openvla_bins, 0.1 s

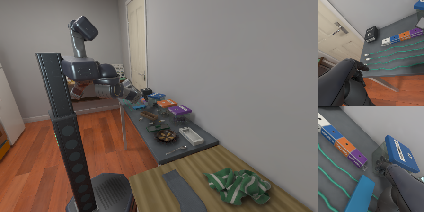R -194 -35 1422, 0 93 37, 83 -20 51, 96, tips 15 -29 113, 21 123 113, 4 123 114, -13 124 110, -29 119 91. L -496 -214 1442, -1 93 38, -57 30 -76, 72, tips 15 12 123, 15 -105 124, 6 -44 75, -10 -40 66, -22 -39 60. Base. Camera 559, 1 -93 -37

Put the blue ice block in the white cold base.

128 128 128 128 128 128 255 128 128 128 128 128 128 128 128 128 128 128 128 128 128 128 128 128 128 128 128 128 191 128 128 128 128 128 128 128 128 128 128 128 128 128 128 128 128 128 128
